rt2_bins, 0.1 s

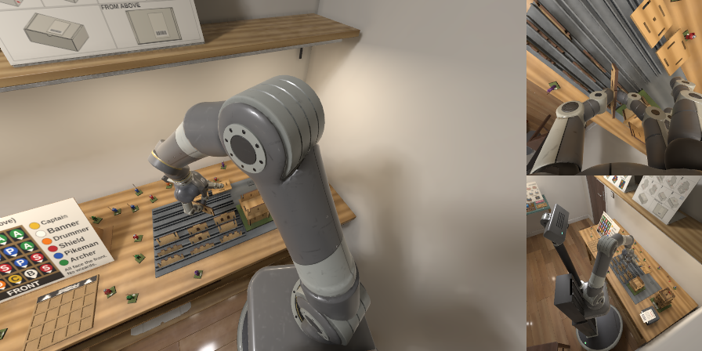R 424 361 1003, 6 -5 -100, 89 -45 8, 0, tips 0 -12 175, 30 101 174, 0 11 178, -30 106 172. Base. Camera 17 150 1645, 64 -5 -77, -8 -100 0

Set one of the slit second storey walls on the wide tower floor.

0 131 108 135 127 125 106 255 128 128 128 128 128 128 128 128 128 128 128 128 128 128 128
